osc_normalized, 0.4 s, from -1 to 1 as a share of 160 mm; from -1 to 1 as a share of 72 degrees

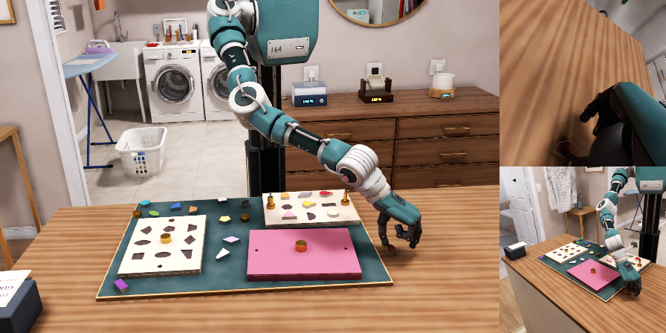R 642 92 912, 0 0 -100, 50 87 0, 28, tips 15 17 124, 15 77 126, 6 44 74, -10 40 66, -21 39 60. Base. Camera 1405 -462 1495, -89 24 -39, 27 96 -4

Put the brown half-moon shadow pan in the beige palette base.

[-0.028, -0.068, 0.028, 0.000, 0.000, 0.000, 0.40, 0.000, 0.000, 0.000, 0.000, 0.000, 0.000, 0.000, 0.000, 0.000, 0.000, 0.000, 0.000, 0.000, 0.000, 0.000, 0.000, 0.000, 0.000]
